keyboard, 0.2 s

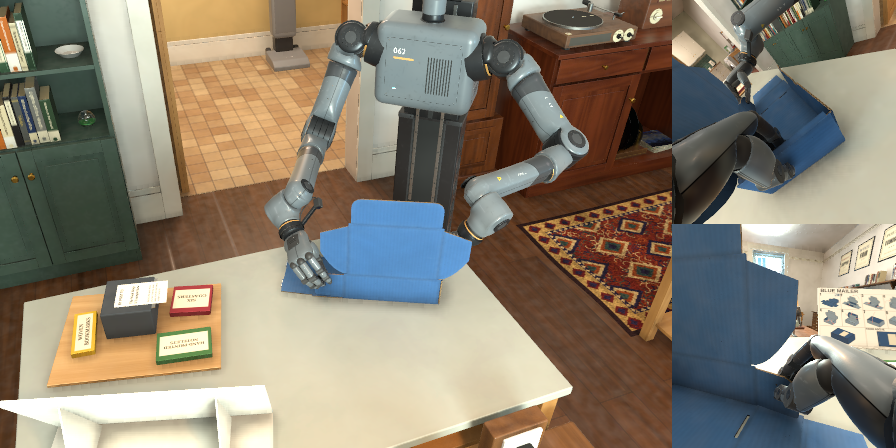R -17 974 1138, 59 73 -34, -14 -33 -94, 0, tips 17 38 123, 24 52 124, 6 50 122, -13 47 120. L 263 980 1174, 0 100 -2, 99 0 -11, 4, tips 17 -36 123, 24 -57 124, 6 -56 123, -14 -43 56. Base. Camera 1829, 1 58 81, 100 -1 0

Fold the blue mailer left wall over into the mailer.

R> thumb -3 -26 13 index 3 25 15 middle 0 6 3 ring 0 3 2 L> x4
